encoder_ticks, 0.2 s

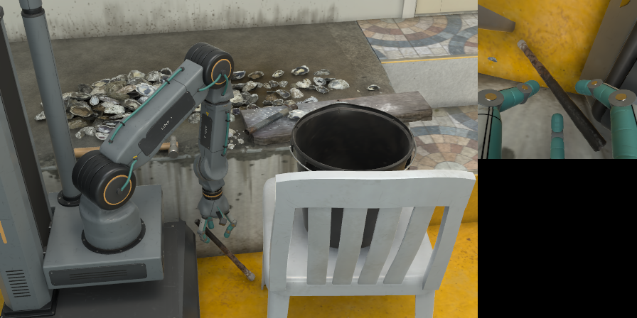R joints -38 58 132 3 -11 -125, 325 208 188, 0 0 -100, -97 26 0, 55, tips 0 -35 147, 31 18 147, -31 18 146. Torso joints 12. Camera 295 -1275 1526, 6 81 -58, 100 -9 -2
1613,2705,3547,2086,1925,627,55,0,-35,147,31,18,147,-31,18,146,12

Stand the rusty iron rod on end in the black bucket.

1611,2729,3539,2087,1904,639,55,0,-36,147,31,18,146,-31,18,146,12
